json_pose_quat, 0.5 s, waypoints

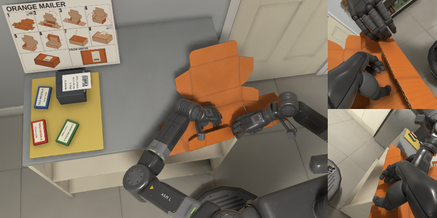R 341 -57 849, 0 5 -100, 5 100 5, 44, tips 14 17 124, 21 76 125, 4 76 125, -9 81 121, -32 80 109. L 429 64 817, 1 1 -100, -1 100 1, 40, tips 15 -21 124, 21 -76 125, 4 -77 125, -13 -77 122, -27 -79 109. Base. Camera 24 412 2048, 39 -15 -91, -30 -95 2
{"right": {"position": [0.341, -0.057, 0.849], "rotation": [0.000, -0.025, -0.999, -0.027], "gripper": 0.044, "thumb": [0.014, 0.017, 0.124], "index": [0.021, 0.076, 0.125], "middle": [0.004, 0.076, 0.125], "ring": [-0.009, 0.081, 0.121], "little": [-0.032, 0.080, 0.109]}, "left": {"position": [0.429, 0.064, 0.817], "rotation": [0.004, -0.005, 1.000, 0.004], "gripper": 0.040, "thumb": [0.015, -0.021, 0.124], "index": [0.021, -0.076, 0.125], "middle": [0.004, -0.077, 0.125], "ring": [-0.013, -0.077, 0.122], "little": [-0.027, -0.079, 0.109]}, "base": [0.000, 0.000, 0.000]}

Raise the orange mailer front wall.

{"right": {"position": [0.323, -0.075, 0.850], "rotation": [0.003, -0.032, -0.999, -0.022], "thumb": [0.015, 0.017, 0.124], "ring": [-0.015, 0.073, 0.121], "little": [-0.026, 0.078, 0.109]}, "left": {"position": [0.426, 0.067, 0.804], "rotation": [-0.001, -0.003, 1.000, 0.016], "index": [0.021, -0.075, 0.125], "middle": [0.004, -0.076, 0.125], "ring": [-0.013, -0.076, 0.122], "little": [-0.027, -0.080, 0.109]}}
